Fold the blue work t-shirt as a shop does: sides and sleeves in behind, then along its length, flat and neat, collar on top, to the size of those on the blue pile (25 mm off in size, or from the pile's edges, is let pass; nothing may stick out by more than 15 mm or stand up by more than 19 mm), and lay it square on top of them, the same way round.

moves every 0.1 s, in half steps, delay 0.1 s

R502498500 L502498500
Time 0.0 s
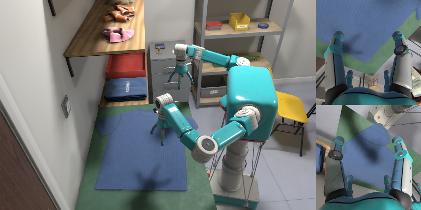C538 R524705568500600501479501402126t500427623i572500623m500572623r428500623e554682624 L497727475499600500523500597126t500573623i573500623m500427623r427500623e538699420

L502496500 B495500500
B483500500
B469500500
B458500500
B450500500
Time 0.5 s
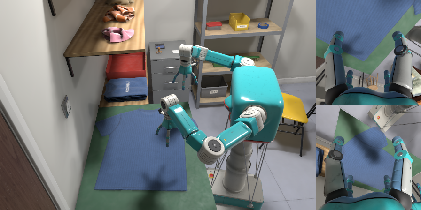C538 R534705565500600501479501402126t500427623i572500623m500572623r428500623e562682622 L507727473500600500523500597126t500573623i573500623m500427623r427500623e546699419

B446500499
B449500499
B457500499
R498498500 B469500499
B485500499
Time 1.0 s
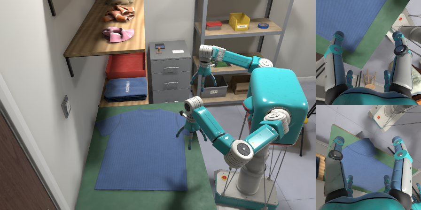C538 R560705560500600501479501402126t500427623i572500623m500572623r428500623e588682617 L533727467499600500523500597126t500573623i573500623m500427623r427500623e571699413

hold
hold
hold
hold
hold
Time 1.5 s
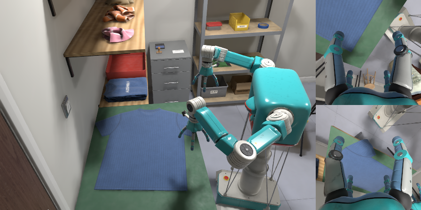C538 R561705559500600501478501402126t500427623i572500623m500572623r428500623e591682616 L534727467499600500523500597126t500573623i573500623m500427623r427500623e575699412

hold
Ri501500500r499500500 B500500500
Ri506500497r494500497
Ri512500494r488500494
Ri515500491r485500491
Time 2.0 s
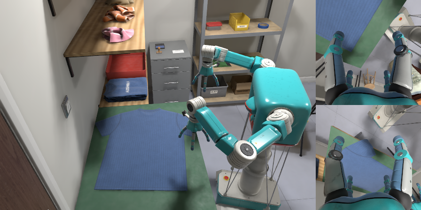C538 R561705559500600501478501402126t500427623i575500622m500572623r425500622e592682616 L534727467499600500523500597126t500573623i573500623m500427623r427500623e575699412

Ri515500491r485500491
Ri512500491r488500491
Ri509500493r491500493
hold
hold
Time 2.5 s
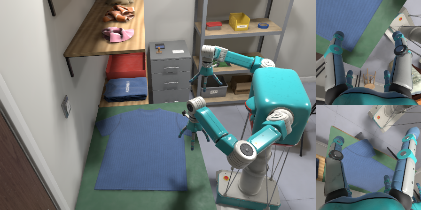C538 R561705559500600501478501402126t500427623i593500611m500572623r407500611e591682616 L534727467499600500523500597126t500573623i573500623m500427623r427500623e575699412

Ri503500497r497500497 Li501500500r499500500
Ri503500497r497500497 Li506500497r494500497
Li512500494r488500494
Li515500491r485500491
Li514500491r486500491
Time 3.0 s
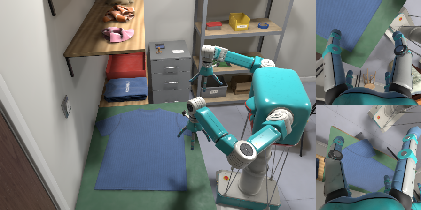C538 R561705559500600501478501402126t500427623i594500611m500572623r406500611e591682616 L534727467500600500523500597126t500573623i581500620m500427623r419500620e575699412

Li512500491r488500491
hold
Li506500496r494500496
hold
R502502500500502500500t500507500i503500498m500494500r498500498 L500500498500502500500t500493500m500507500
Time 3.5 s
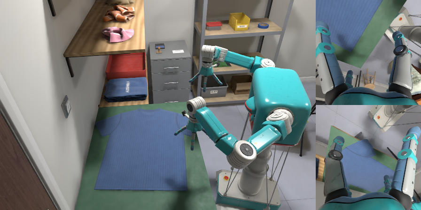C538 R561705559500600501478501402126t500427623i594500611m500572623r406500611e591682616 L534727467500600500523500597126t500573623i595500609m500427623r405500609e575699412

R500512500500508500500t500512500m500488500e502504508 L498506492500508500500t500488500m500512500
R496522500500514500500t500512500m500489500e504498512 L495514484500516500500t500489500m500511500e512494490
R494532500500520500500t500509499m500490499r497500497e504496512 L491522478500522500500t500491500m500511500e519486483
R494540500500526500500t500506500m500490500e505496514 L491526474500526500500t500494500m500511500e517486481
R492548500500530500500t500505500m500489500e505492514 L489530470500532500500t500495500m500511500e519494485
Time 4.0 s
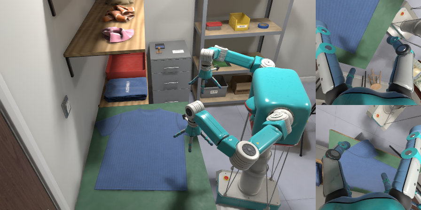C538 R560712559500600500466501406103t500442623i596500609m500558623r407500611e592682618 L532732463500600500536500593103t500559624i596500609m500442624r404500609e577698410

R490550500500532502500t500505500m500488500e506494512 L487532467500534500500t500495500m500511500
R492552500500532502500t500506500m500489500e500508508 L485534465500534500500t500494500m500511500
R492552500500532500500t500507500m500489500 L485536465500534500500t500493500m500511500
R490554500500532500500t500508500m500488500 L485534465500534502500t500492500m500512500
R490554498500532500500t500508500m500488500 L487534465500534502500t500492500m500512500
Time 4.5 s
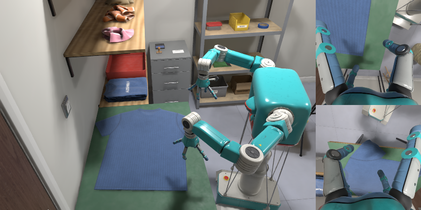C538 R557727559500600501439501420078t500451623i596500608m500542623r407500611e592684620 L528742454500600500564500577077t500549624i596500609m500458624r404500609e581699406

R492552500500532500500t500508500m500488500 L487534465500534500500t500492500m500512500
R492552500498532500500t500510500m500488500 L487534467500534500500t500491500m500512500
R490552500498532500500t500512500m500494500 L487534467500534500500t500488500m500506500
R490552500500532500500t500512500m500495500 L487534467500534500500t500487499m500505499
R492554500500532502500t500509500 L485534467500534500500t500490499m500502499
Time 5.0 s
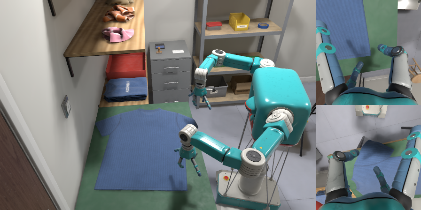C538 R554743559501600500418500443047t500466623i596500608m500527624r407500611e591692621 L523752445500600500585500552048t500535624i596500609m500473624r404500609e583702404

R492554500500532502500t500505498i499500501m500489496r498500498 L485534467500534500500t500495498i499500501m500511497r501500501
R492552502500530500500t500502500i500500501m500499500r497500497 L487534467500534500500t500499500i500500499m500501500r500500499
R490552500500532500500t500505499m500494498 L487534467500534500500t500496499i499500500m500505498r501500500
R490552500500532500500t500512496i497500502m500487494r499500499 L487534467500534500500t500487496i496500503m500514493r504500503
R492550500500530500500t500500501i500500499m500502500r496500497 L487532467500532500500t500498501i501500499m500497501r499500499
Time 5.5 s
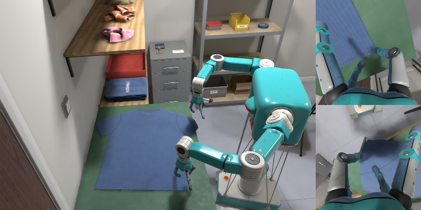C538 R551759559500600500404500470032t500475622i596500609m500520622r408500612e590701620 L519763436500600500597500522033t500526622i595500609m500479622r405500609e584706403

R492546500500528502500t500498501i502500498m500507502 L487528469500530502500i502500499r498500499
R494540500500524502500t500495502i503500497r497500497 L491526474500526500500i502500499r498500499
R496530500500520500500r497500497 L493520480500520500500i501500499r499500499
R498520500500514500500i503500497r497500497 L495512486500514500500
R500508500r497500497
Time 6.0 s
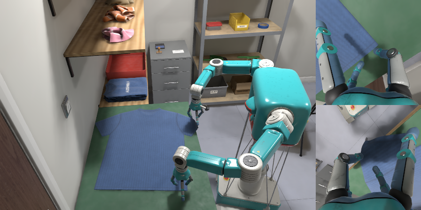C538 R549770559500600500400500493035t500475623i592500612m500524623r407500611e590708618 L515771429500600500600500498035t500525623i596500609m500476623r404500609e583710404

Ri505500495 L502498498500502502500i503500497r497500497
Li503500497r497500497
Ri503500497 L502494500500500500500
Ri503500497 Li503500497r497500497
L502496500
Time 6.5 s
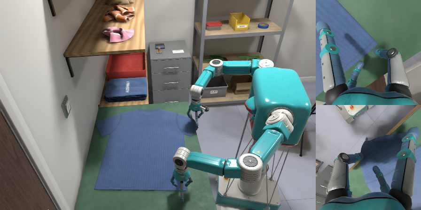C538 R549771559500600500400500494036t500475623i593500612m500524623r408500612e590709618 L515771429500600500600500496036t500525623i594500611m500476623r406500611e583710404

hold
hold
R502492500 L502494498
L504492498
R504494498
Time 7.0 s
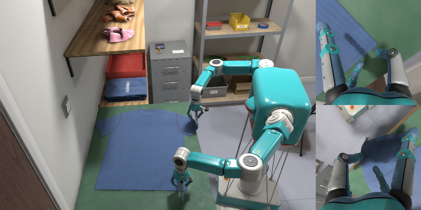C538 R549771559500600500400500494036t500475623i592500612m500524623r408500612e590709618 L515771429500600500600500496036t500525623i594500611m500476623r406500611e583710404

L502496500
hold
hold
R502502500500500496500 L502502500
R506512498500502492500 L502514502
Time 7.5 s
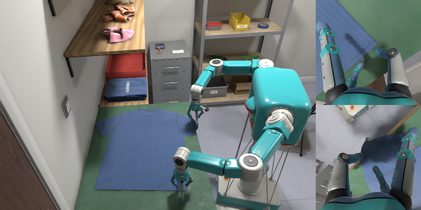C538 R549771559500600500400500494036t500475623i592500612m500524623r408500612e590709618 L516771429500600500600500496036t500525623i594500611m500476623r406500611e584710404

R508518496500502490500 L502522502
R508520496498500488500 L502522502
R508520496498500488500 L502522502
R508520498500500488500 L502522502
R508514498502500490500 L502516502
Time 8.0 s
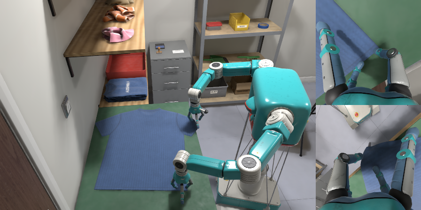C538 R551777558511599500401511495036t500475623i592500612m500524623r408500612e589713615 L516778429500600500600500496036t500525623i594500611m500476623r406500611e583713404

R506504498500500496500 L502504500498500500500
hold
hold
hold
R500498500
